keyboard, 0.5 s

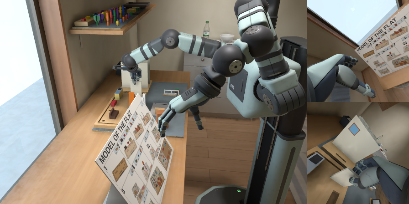R -112 573 1377, 4 100 6, 31 -7 95, 16, tips 13 25 104, 20 54 106, 5 53 105, -8 34 53. L 67 353 541, 0 100 0, 99 0 11, 81, tips 13 10 103, 18 -89 104, 3 -89 105, -11 -90 102. Base. Camera 1458, -1 46 89, 100 1 0

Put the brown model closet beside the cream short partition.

R> d4 r20 s5 q4 z7 thumb 0 -6 0 index 0 5 0 middle 0 6 0 ring 0 0 2
